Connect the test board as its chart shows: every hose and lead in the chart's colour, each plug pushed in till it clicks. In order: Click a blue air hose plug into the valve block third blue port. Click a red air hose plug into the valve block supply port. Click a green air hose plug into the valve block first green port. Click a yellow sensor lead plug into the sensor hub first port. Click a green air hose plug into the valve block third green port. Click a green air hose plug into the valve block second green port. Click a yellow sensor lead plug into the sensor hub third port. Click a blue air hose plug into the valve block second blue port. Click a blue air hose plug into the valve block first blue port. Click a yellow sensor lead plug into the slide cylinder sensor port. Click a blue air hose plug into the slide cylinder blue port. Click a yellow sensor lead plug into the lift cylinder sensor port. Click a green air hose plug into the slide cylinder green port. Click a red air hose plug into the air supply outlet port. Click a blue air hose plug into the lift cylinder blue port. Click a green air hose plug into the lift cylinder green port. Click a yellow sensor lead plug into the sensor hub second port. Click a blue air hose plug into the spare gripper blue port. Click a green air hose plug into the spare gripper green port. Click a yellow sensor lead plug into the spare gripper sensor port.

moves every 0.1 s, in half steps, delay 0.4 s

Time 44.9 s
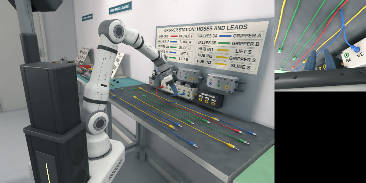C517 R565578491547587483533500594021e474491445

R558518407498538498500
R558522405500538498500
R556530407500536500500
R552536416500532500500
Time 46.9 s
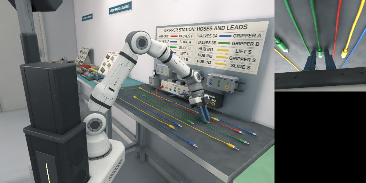C517 R591598448528587458583500555021e501502444

hold
hold
hold
hold
hold
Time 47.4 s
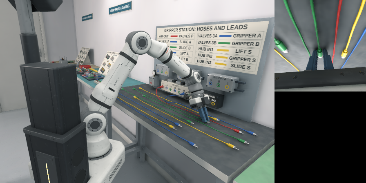C517 R592598448528587458583500555012e501502444

hold
R494480508500496500500
R487458523500490500500
R472446547500480500500
R459450570500470500500
R453460580500464500500
R453468580500460500500
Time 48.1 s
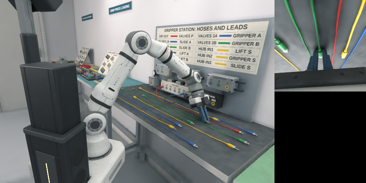C517 R591596449529587459582500557011e498500444

R455476578500460502500
R457482576500462502500
R457484572500462500500
R459486572502460500500
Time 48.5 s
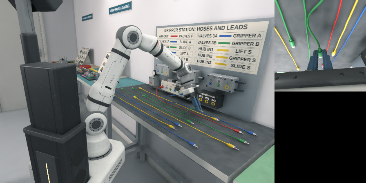C517 R582586463538586466568500574011e486495445

R459488570502460502500
R461488570500462502500
R461490570500462500500
R459490570500460500500
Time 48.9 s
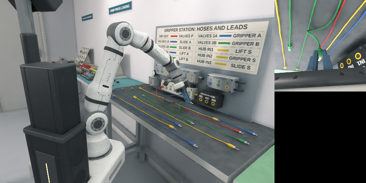C517 R573582479546586478544500590011e478492445

R461490572502460500500
R461490574502462500500
R461490574500462502500
R461490576500460502500
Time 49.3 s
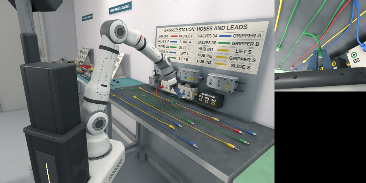C517 R565580494550586491517500599011e472491444

R463492578500460500500
R466494584502462500500
R472498589500462500500
R484504593500460500500
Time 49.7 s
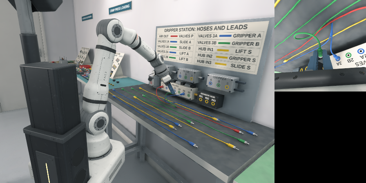C517 R557578509550587505488501599011e470490445

R506520592502462502500
R524534583502468502500
R531540561502480500500
R526534535
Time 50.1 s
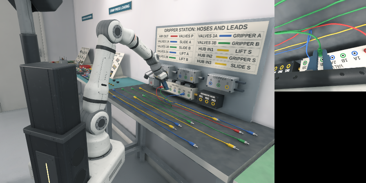C517 R550577527546587519461501592011e471492451

R517520513500498500500
hold
hold
hold
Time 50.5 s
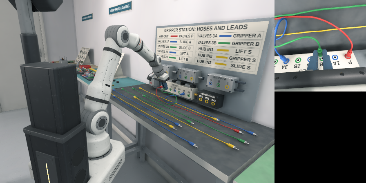C517 R554584543541587528444500583011e479497460

hold
R506498504
R510494508502500500500
R512496507
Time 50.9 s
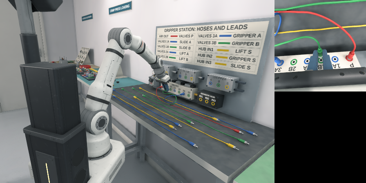C517 R556585544541587528443500582011e480498461

R510498506
R508500506
R508500506
R510500508
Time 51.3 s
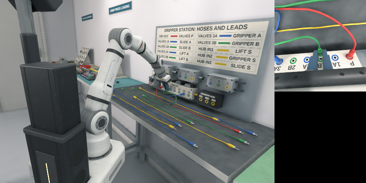C517 R557585545541587529443500582011e481498462

R514500509
R519500511
R521500513
R521500513
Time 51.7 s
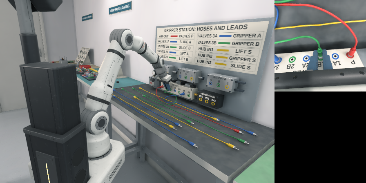C517 R559585546541587528443500582011e482499463

R512500507
R506500504
R500500498
R498500498
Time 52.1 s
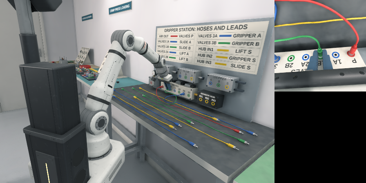C517 R560585547540587528443500582011e483500465

hold
hold
R498500498500500500510
R500500500
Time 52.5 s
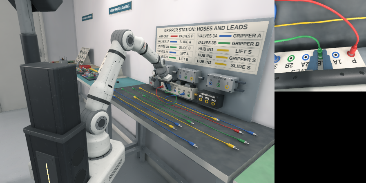C517 R560585547541586529443500582011e482500464

hold
hold
hold
R498496496
R487480487500502500500
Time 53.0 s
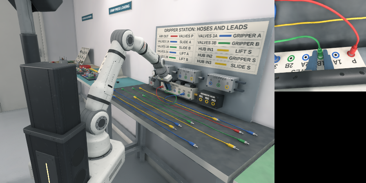C517 R560585547541586529443500582021e482500464

R475464471500504500500
R464454444500514500500
R462458416500526500500
R473468395500534500500
R491482386498538500500
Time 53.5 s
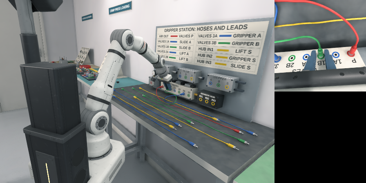C517 R558582545541586528444500583021e479497460

R515492387498540502500
R531498393498542502500
R544500398500542500500
R550502404500540500500
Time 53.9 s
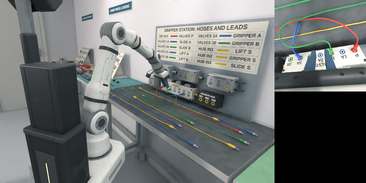C517 R552575527546586521461499592021e470491447

R554502408498540500500
R554504410498542500500
R556504413498542500500
R558504413500540500500
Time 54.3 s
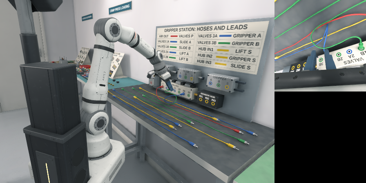C517 R558574505550587506489499599021e468490441

R560506415498540500500
R560508415498540498500
R564508417498540498500
R570510417500540500500
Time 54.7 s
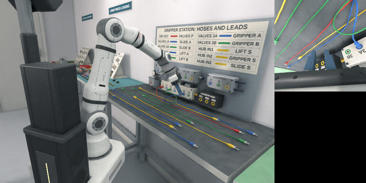C517 R570575486549587491519499598021e473490441

R579512423500540500500
R585518430498540500500
R588534450498536500500
R583550468500532498500
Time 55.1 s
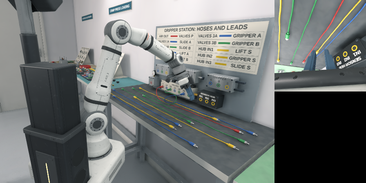C517 R583577468544587477546500589021e483493442

R557560484500526498500
R528558493498518498500
R508536498
R502512500500502500500
